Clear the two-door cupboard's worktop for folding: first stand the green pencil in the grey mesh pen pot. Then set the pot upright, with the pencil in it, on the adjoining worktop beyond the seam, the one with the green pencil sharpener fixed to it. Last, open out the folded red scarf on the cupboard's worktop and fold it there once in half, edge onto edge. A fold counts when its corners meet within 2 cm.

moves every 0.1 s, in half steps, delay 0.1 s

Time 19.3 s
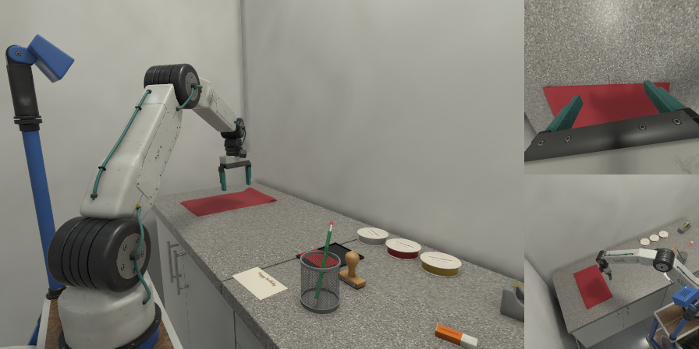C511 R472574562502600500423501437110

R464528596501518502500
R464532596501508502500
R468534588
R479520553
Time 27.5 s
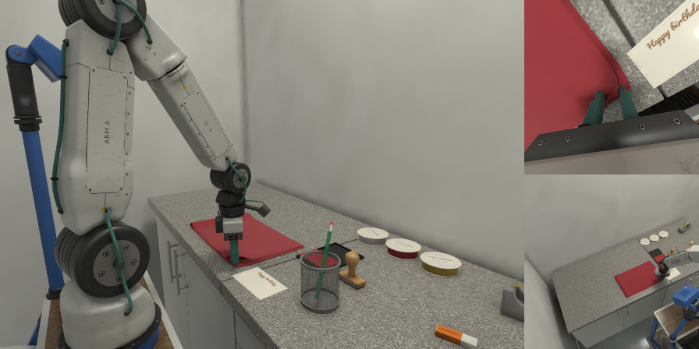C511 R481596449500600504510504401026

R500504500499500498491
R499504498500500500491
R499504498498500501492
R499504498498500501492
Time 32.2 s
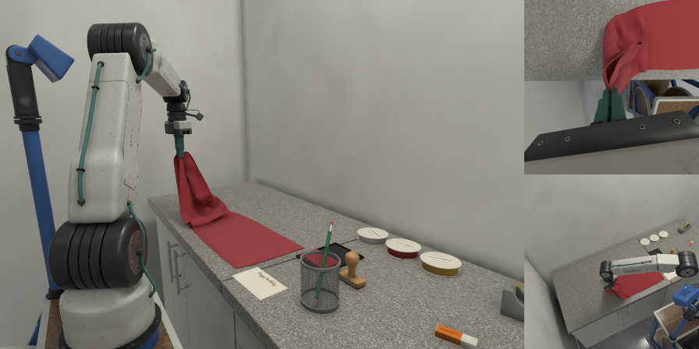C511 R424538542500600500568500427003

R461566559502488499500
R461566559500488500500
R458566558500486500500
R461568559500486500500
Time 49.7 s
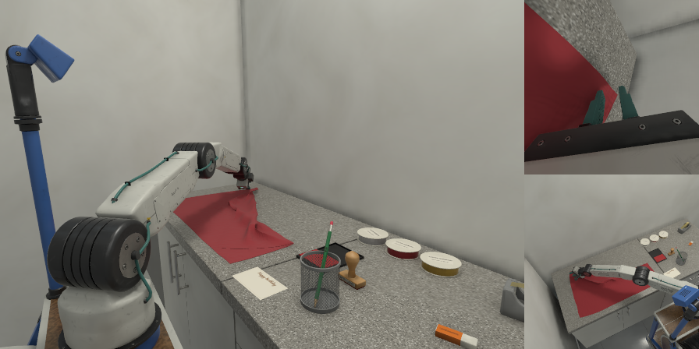C511 R480590640516557580511418556026

hold
R496460478
R491422454
R490400446
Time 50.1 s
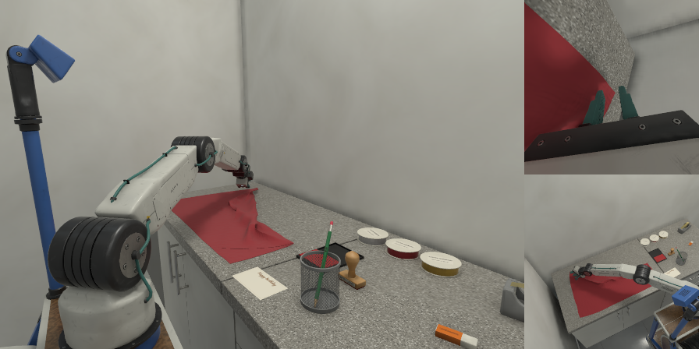C511 R479584637516557581511418556026

R492418446498500501518
R496434431494504502500
R497462412489506506500
R496484401484508509500
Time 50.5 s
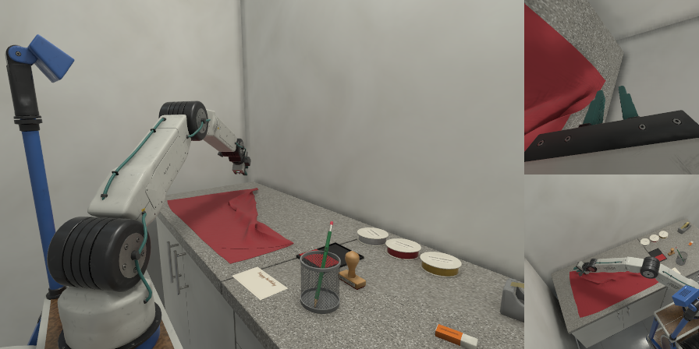C511 R478568623517559579513420558028

R497498395482510509500
R495504392482512509500
R496504391482512509500
R496504391482510509500
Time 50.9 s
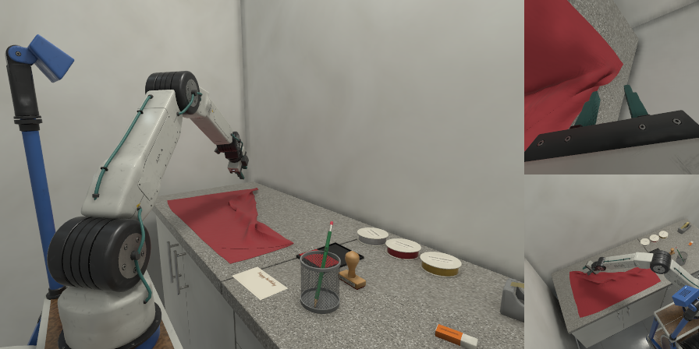C511 R477567599518569570523428566044

R496506391480510510500
R496504391480510510500
R496504391482512509500
R496504391482512509500
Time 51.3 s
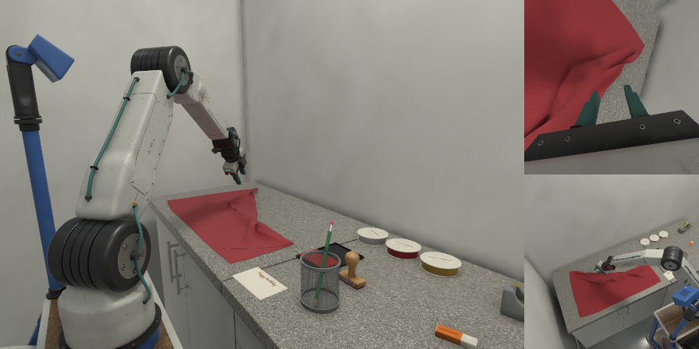C511 R476568575518579558533439572044

R496504391480510510500
R496504391481510511500
R496504391483510510500
R496504391482510509500
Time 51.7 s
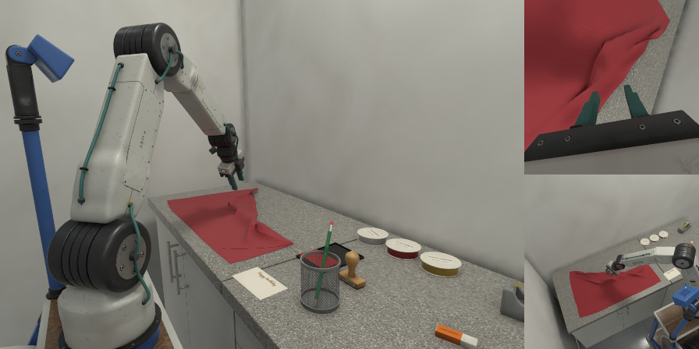C511 R475569551516587546543452576044

R493502390482512509500
R495502392482512509500
R496502391480510510500
R496502391480510510500
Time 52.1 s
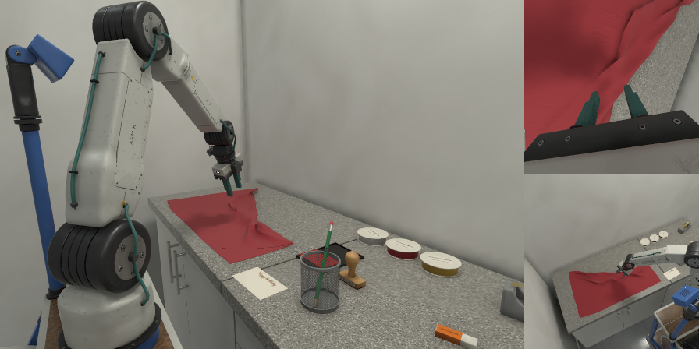C511 R474569527513593533552465578044

R495502392482510509500
R495502392482512509500
R495502392482512509500
R496506391482510509500
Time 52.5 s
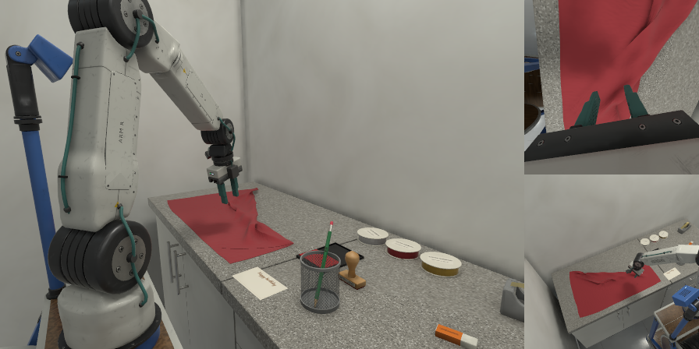C511 R473570503509598520560479577044

R496512394482510509500
R496534404483510510500
R494556415484508509500
R496572428485508506500
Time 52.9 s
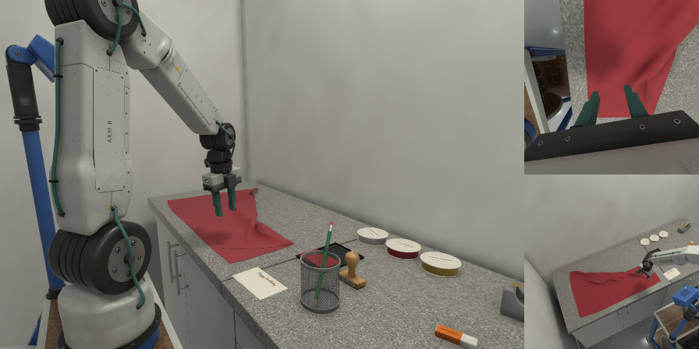C511 R471576480503600507567493574044

R498572440488506504500
R498546464494504502500
R499514488498502501500
R500502500
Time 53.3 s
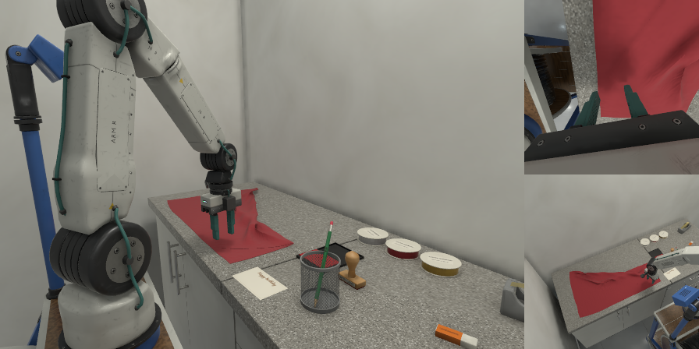C511 R471587470501600500570499572044

R500500500
R498500501500502500500
R495510514502510499500
R491522524503518498500
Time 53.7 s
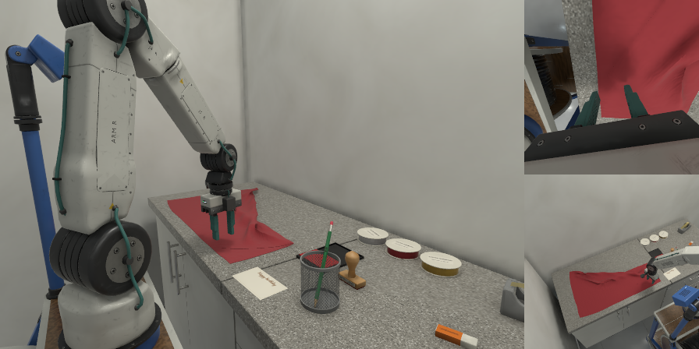C511 R471588470500600501571499570044

R491534519500514497500
R496540508500506500500
R500532503
R500518500
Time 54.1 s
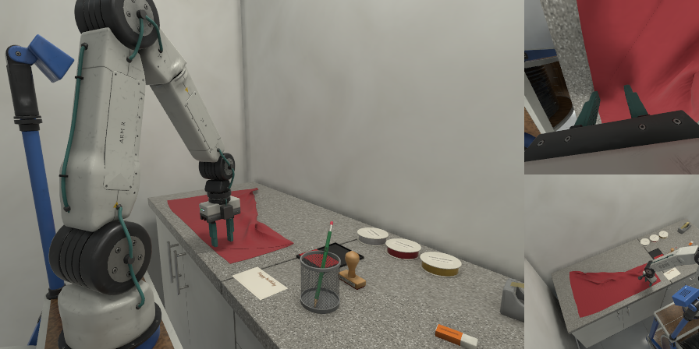C511 R469595473501600501577498564044

hold
hold
R500500500502500499490
R500500500502500499460
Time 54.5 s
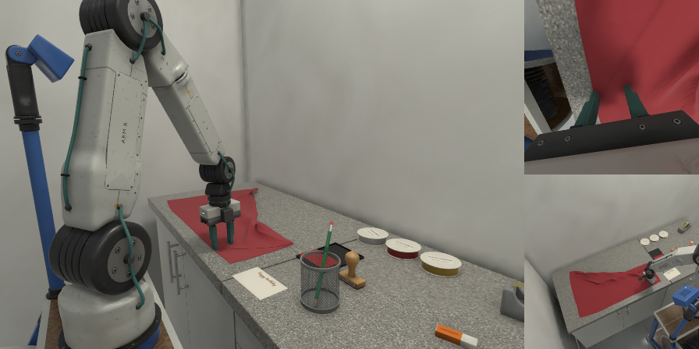C511 R469597473501600501577498564044

R500500500500500500490
R500500500500500500490
R500500500500500500490
R500500500500500500490
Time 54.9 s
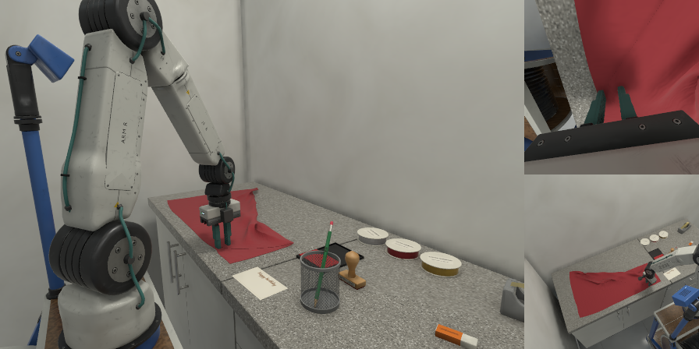C511 R469597473502600502577498564008

R500500500500500500495
hold
hold
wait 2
R505480504
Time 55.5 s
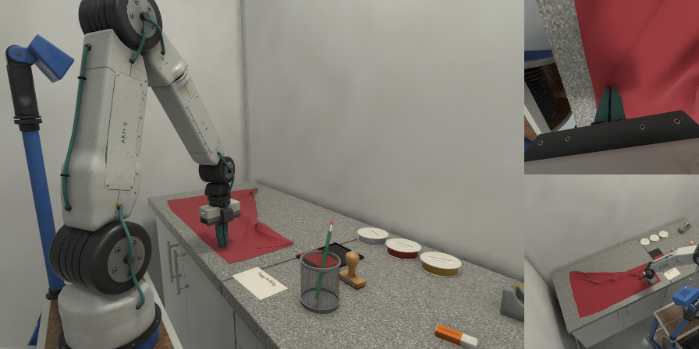C511 R469597473502600502577498564001

R510460507
R512452509
R509456508
R505472504
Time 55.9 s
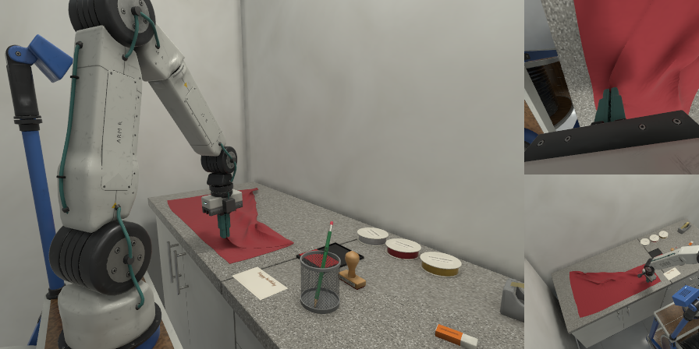C511 R471589475502600502577498564001

R501490502
hold
hold
hold
R536470505500510500500
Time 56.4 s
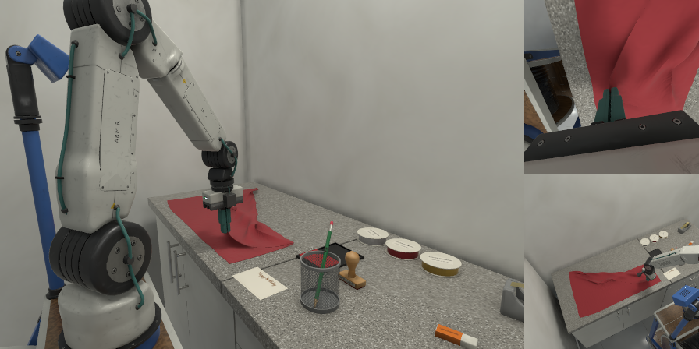C511 R472586475502600502577498564001

R572438509500520500500
R582426509498524501500
R582428509499524498500
R582428509499524498500
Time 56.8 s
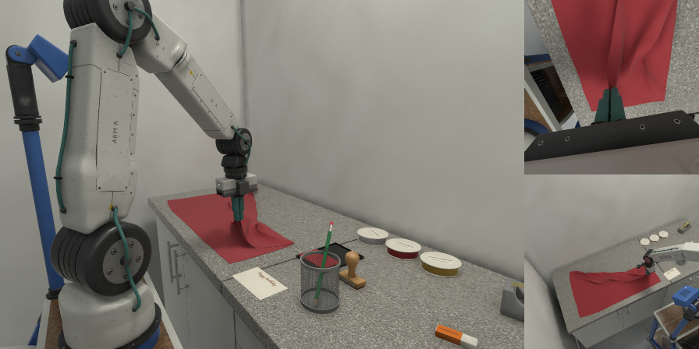C511 R484576477501600501584498555001

R583426511500524500500
R583428511500526500500
R583434511500526500500
R589444516500526500500
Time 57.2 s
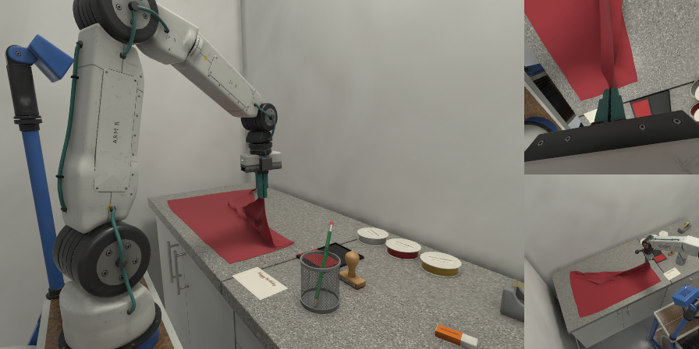C511 R502559479501600501592498538001

R595462524500526500500
R595494531500526500500
R595524537500526500500
R588548542500524500500
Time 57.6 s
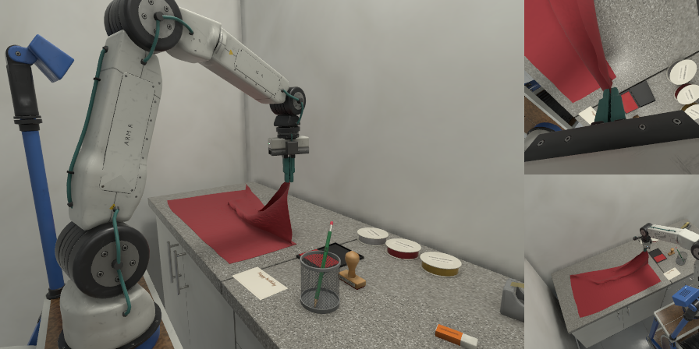C511 R522551484501600501598499519001

R581560542499522498500
R578566542499522498500
R578566542500522500500
R578566542502522499500
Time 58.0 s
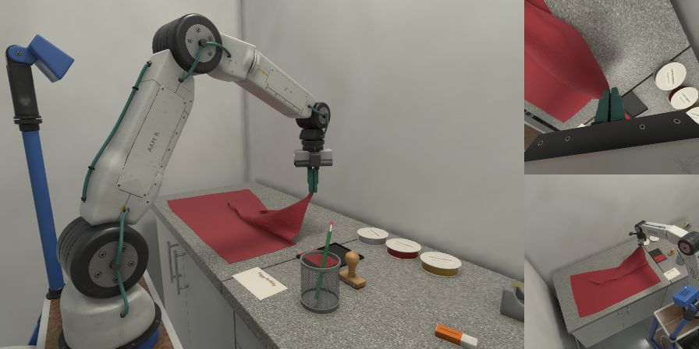C511 R539562492501600500600500503001

R577566540502522499500
R578566532502520499500
R577568520500520500500
R568564487500516500500
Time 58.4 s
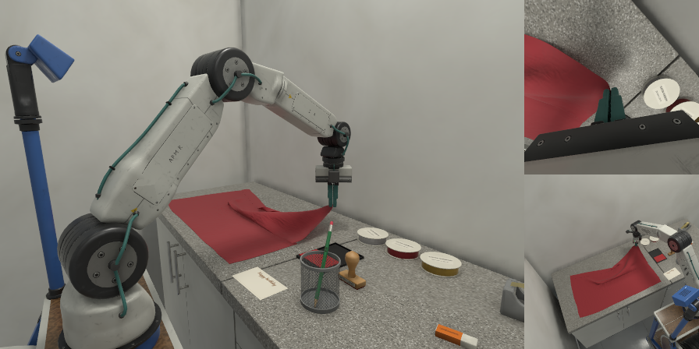C511 R558578501500600500599500485001

R555556460502512499500
R531530467
R509510488
hold
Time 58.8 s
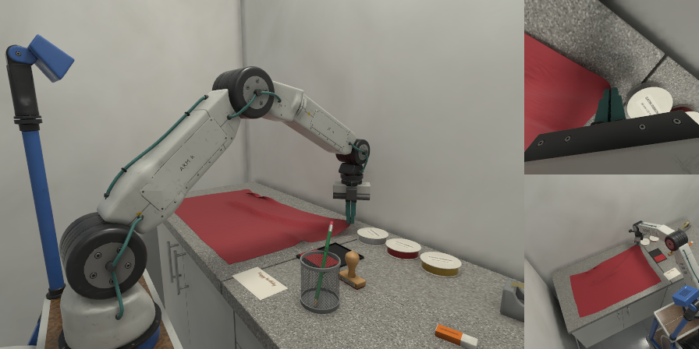C511 R570590497500600501597500476001

hold
R500500500
hold
hold
hold
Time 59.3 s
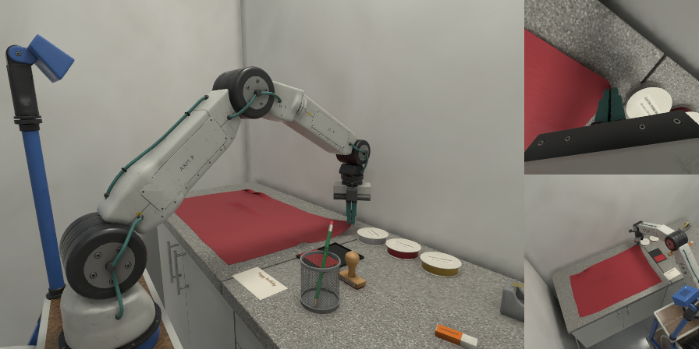C511 R570590497500600500597500476001

R502512499
R503524498500500500532
R503520498
hold
hold
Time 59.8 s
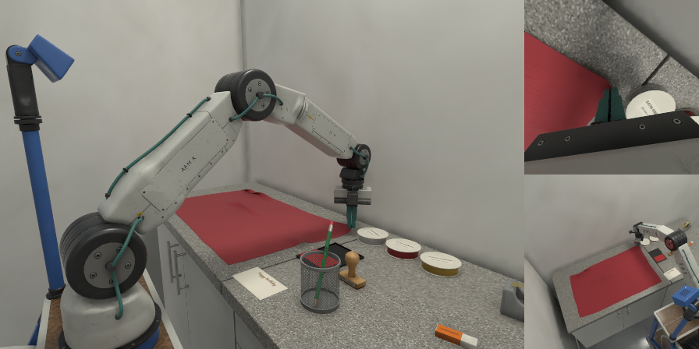C511 R571593496500600500597500476001

hold
hold
hold
hold
R501486502
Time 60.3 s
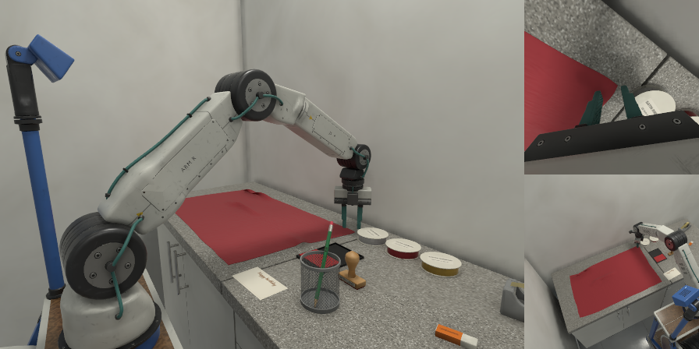C511 R571593496500600500597500476033

R501470502
R501454502
R501450502
R501466502
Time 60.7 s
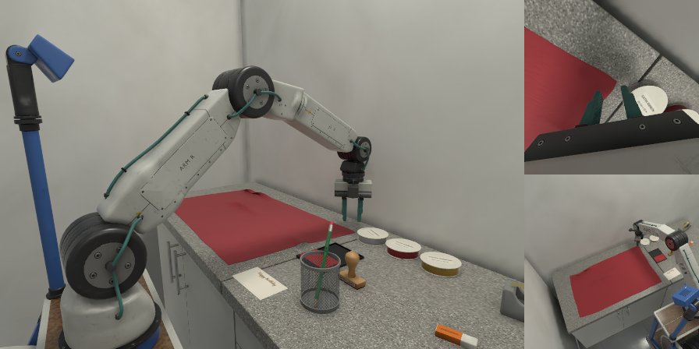C511 R571586497500600500597500476033

hold
hold
hold
R497524500500500503510
R494548502
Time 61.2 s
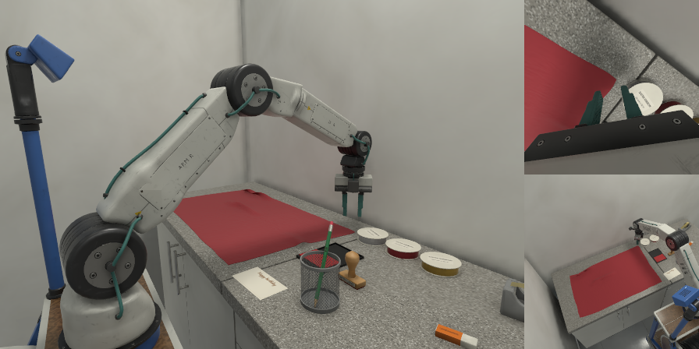C511 R571583497500600500597500476033

R495560504501500504500
R495552504
R498540501501500502500
R498520501
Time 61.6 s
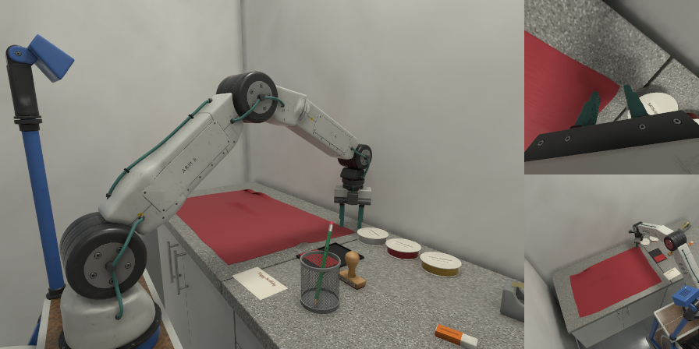C511 R570595497497600501597503476043

hold
hold
R500502500500502500460
R500502500500500500460
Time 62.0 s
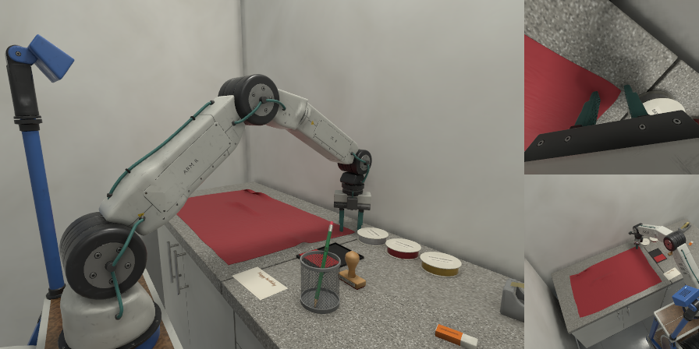C511 R570597497497600501597503476043

R500502500500500500460
hold
R500502500500500500491
R500502500500500500495
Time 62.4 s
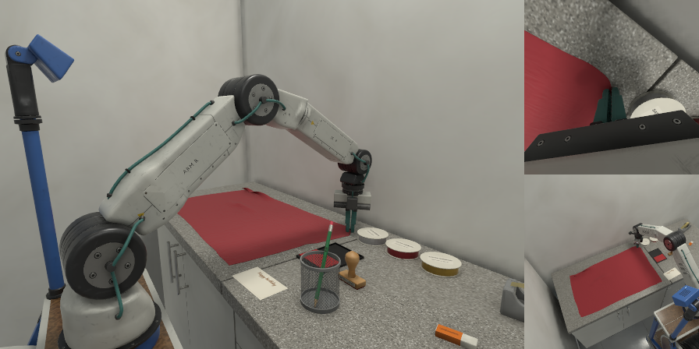C511 R570597498497600501597503475002

hold
hold
hold
hold
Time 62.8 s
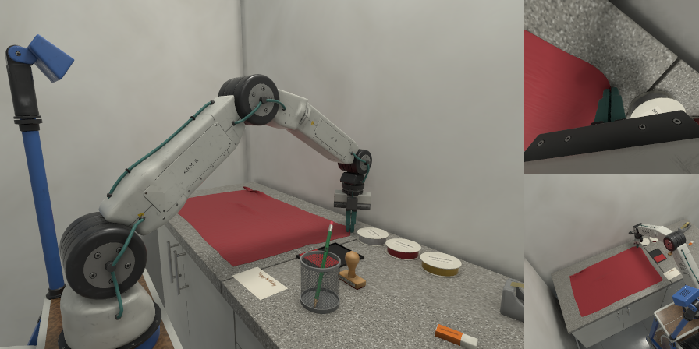C511 R570597498497600501597503475002

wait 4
R493482500
R487462502
R485450504
R487456502
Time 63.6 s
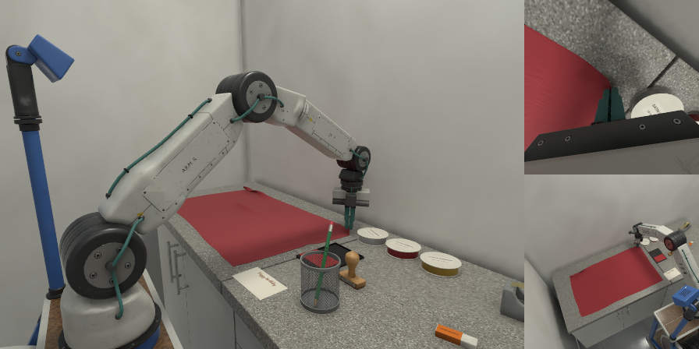C511 R569593498497600501597503475002

R491472502
hold
hold
hold
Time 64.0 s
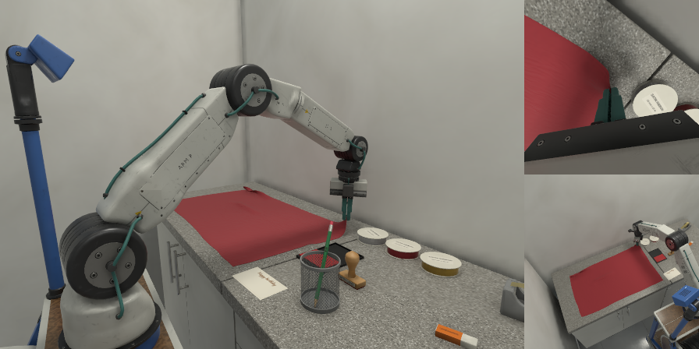C511 R567587498497600501597503475002

R469472488500484500500
R436442478500470500500
R424428474500466497500
R425436473500464500500
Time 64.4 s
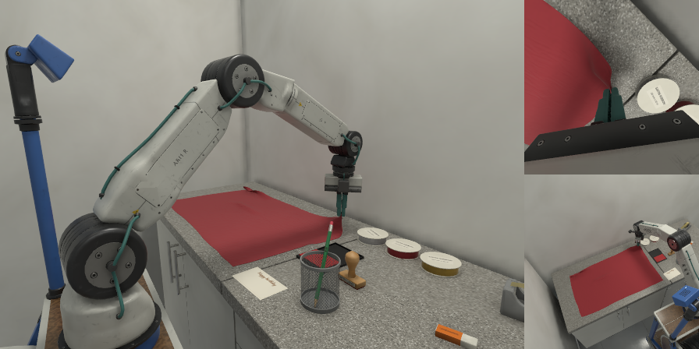C511 R560581496497600501599503486002

R425434473500464500500
R427434472500464500500
R427434472498464501500
R425434473498466501500
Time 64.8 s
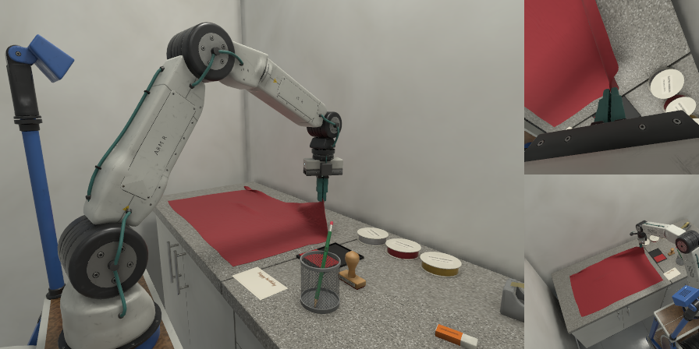C511 R544566490498600501599502514002

R425438473500466500500
R429446471500464500500
R432464468500464500500
R432482466500466500500
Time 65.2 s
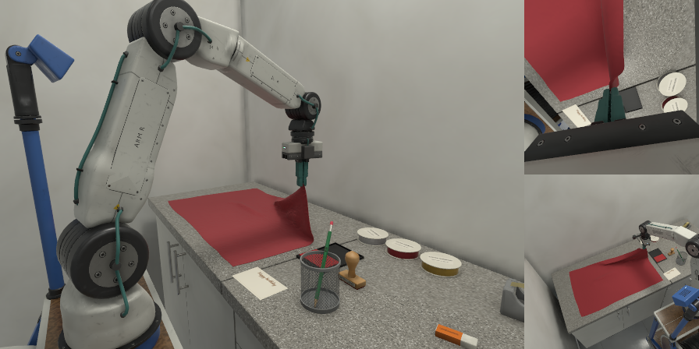C511 R527553484498600500592501540002

R435504459500466500500
R438522456500464500500
R439540455500466500500
R443552453500468500500
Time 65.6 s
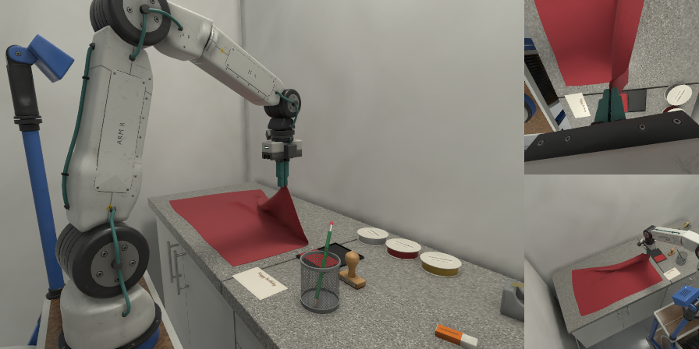C511 R513553475499600500578501563002

R446556450500468500500
R447556452500468500500
R445558453499468498500
R445560453499466498500
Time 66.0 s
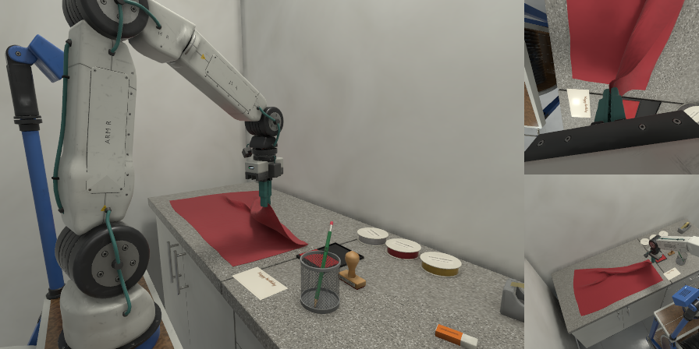C511 R500566465499600500560500580002

R445558453500466500500
R445556453500468500500
R447558452500468500500
R449554455500470500500
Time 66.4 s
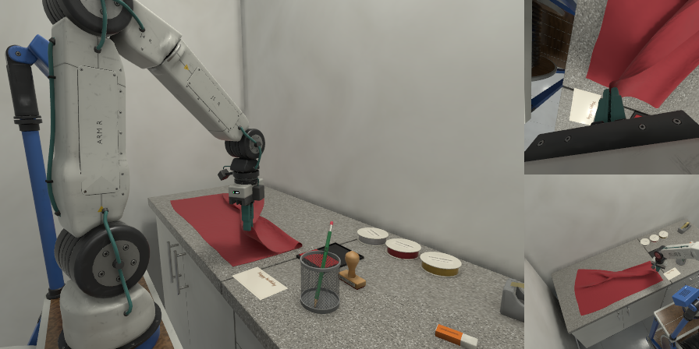C511 R488579454500600500538500592002

R470532473500482500500
R490510490
hold
hold
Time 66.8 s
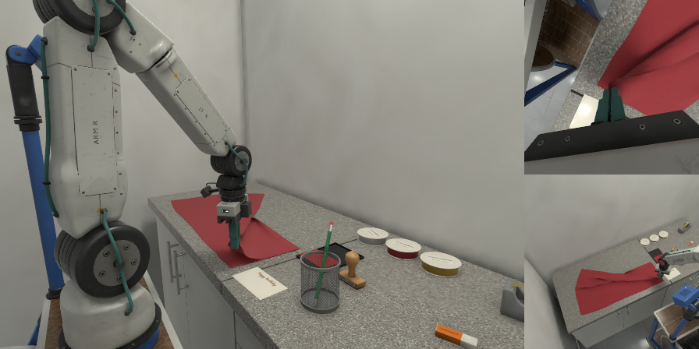C511 R481586448500600500524500597002

hold
hold
hold
hold
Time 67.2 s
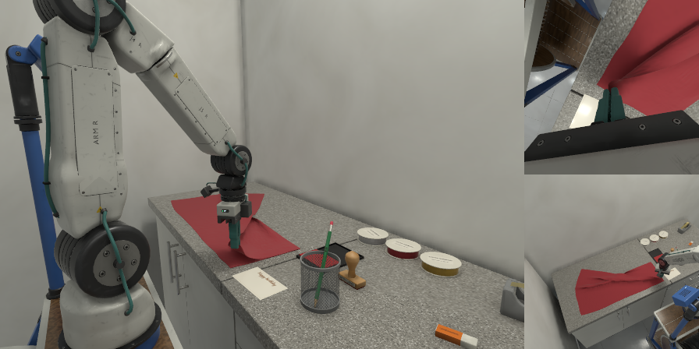C511 R481586448500600500525500597002

hold
hold
hold
hold
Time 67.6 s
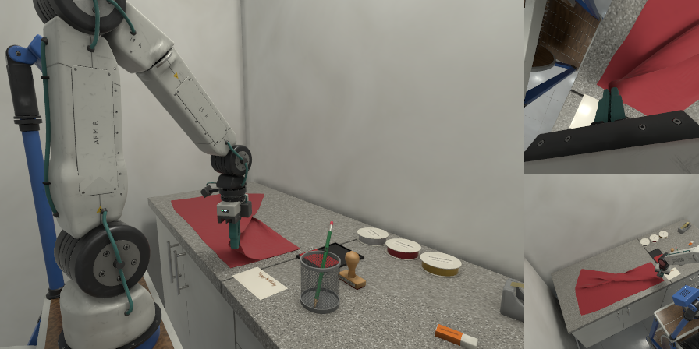C511 R482586448500600500525500597002

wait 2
R498514497502504503500
R494530492503510508500
R493536490502512509500
R494532492503510508538
R495520494
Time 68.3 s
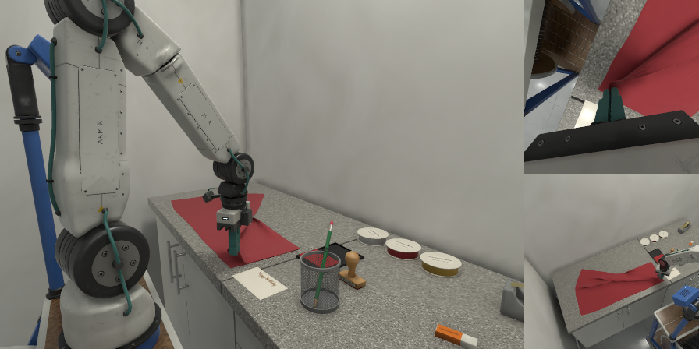C511 R481592447496600501531500595002

hold
hold
hold
hold
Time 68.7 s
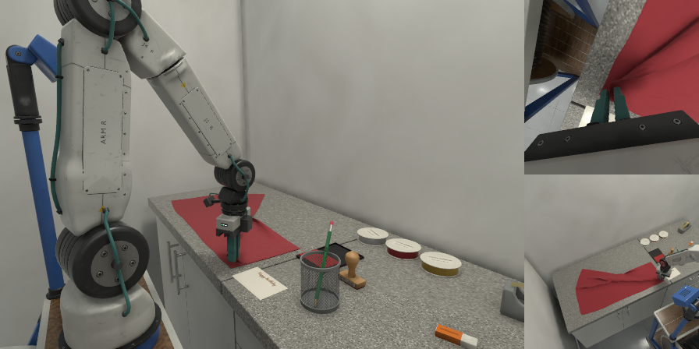C511 R480594446494600503533499595025

hold
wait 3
R501484502
R501468502
R501456502
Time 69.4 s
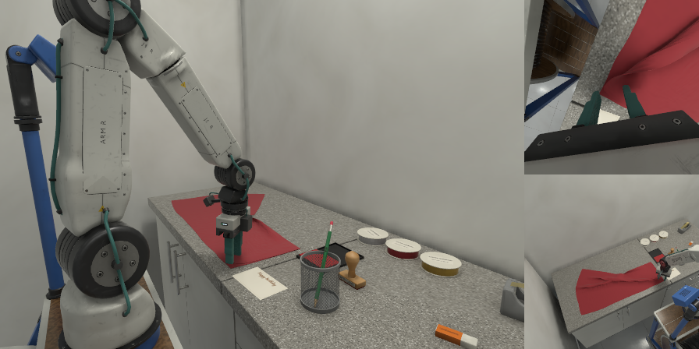C511 R480593446494600503533500595040

R501454502
R500468500
hold
hold
